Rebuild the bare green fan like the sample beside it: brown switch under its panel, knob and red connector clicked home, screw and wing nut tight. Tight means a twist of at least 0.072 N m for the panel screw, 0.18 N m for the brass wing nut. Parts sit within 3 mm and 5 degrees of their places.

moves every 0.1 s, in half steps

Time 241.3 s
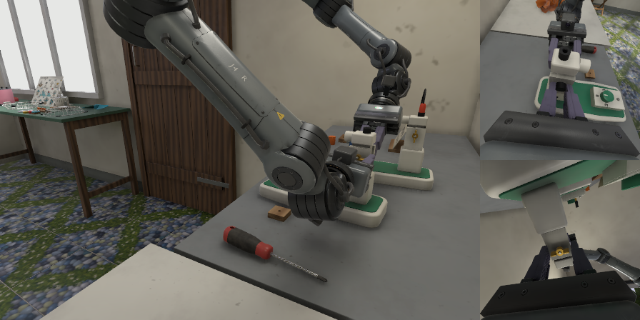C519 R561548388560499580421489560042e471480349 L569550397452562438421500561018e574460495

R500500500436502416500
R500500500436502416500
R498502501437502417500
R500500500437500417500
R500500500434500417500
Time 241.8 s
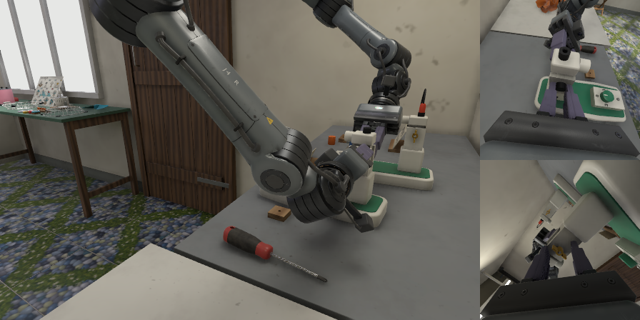C519 R561548388560499580450578538042e469480348 L569550397452562438421500561018e574460495

R502498499434502417500
R499500498437502417500
R499502498437500417500
R500500500436500416500
R501500502436500416500
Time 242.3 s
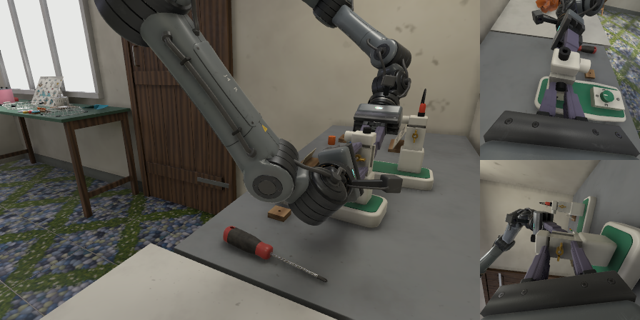C519 R561548388560500580534591475042e471480349 L569550397452562438421500561018e574460495

R500500500437502417500
R500498500437502417500
R500500500436500416500
R501500502436500416500
R500500503437500417500
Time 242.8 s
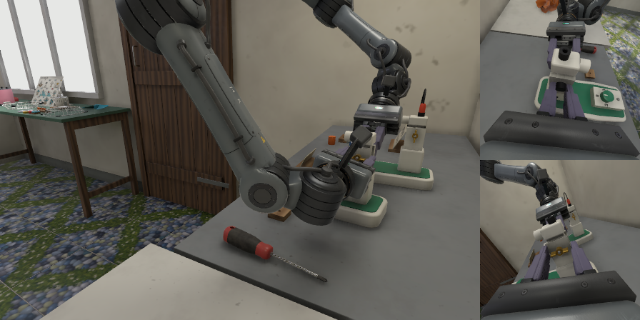C519 R562548387560500580578522441042e475483357 L569550397452562438421500561018e574460495

R498500501437500417500
R500500500436502416500
R500500500441502422500
R500500500463500453500
R500500500488500484500
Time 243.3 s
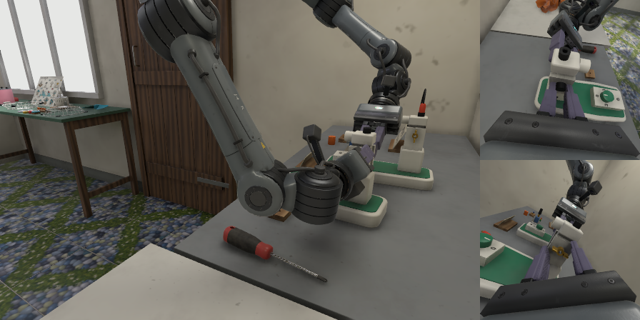C519 R561548388560500580559433455042e478485366 L569550397452562438421500561018e574460495

hold
R499500498500500500464
hold
hold
hold
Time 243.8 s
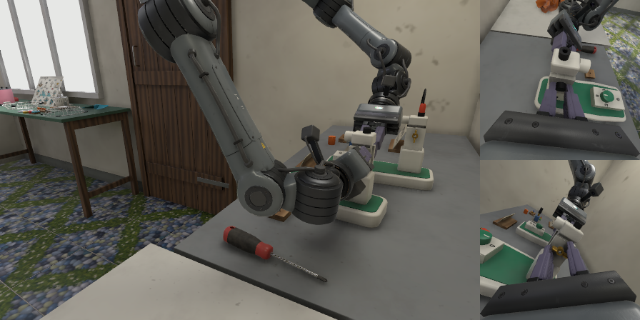C519 R561548388560500580558431456023e478485366 L569550397452562438421500561018e574460495

hold
hold
R501500502505500506500
R501500502529500536500
R500500500555500569500
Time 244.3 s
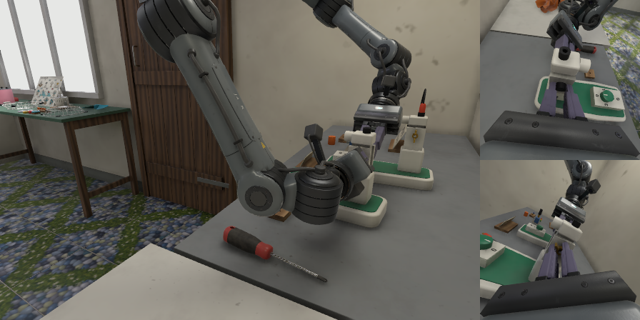C519 R561548388560499580565443450012e477485365 L569550398452562438421499561018e574460495

R500500500564498584500
R500500500565498586500e486486453
R500500500565500586500
R500500500565500586500
R500500500567498585500
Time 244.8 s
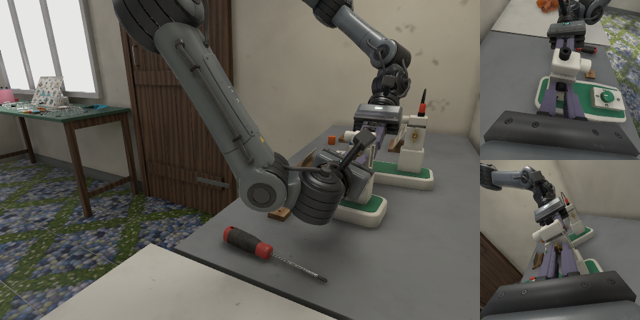C519 R561548388561500580573540445012e474482354 L569550397452562438421500561018e574460496

R500500500568498586500
R500500500567498587500
R500500500565498586500
R500500500565500586500
R500500500565500586500
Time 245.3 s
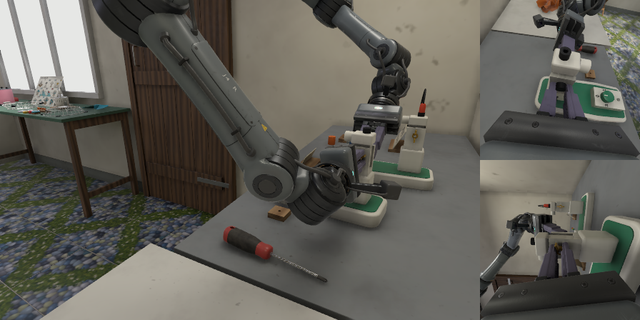C519 R561548388561500580509599493012e470480348 L569550397452562438421500561018e574460496

R500500500565498586500
R500500500567498585500
R500500500567500585500
R500500500565500586500
R500502500565498586500
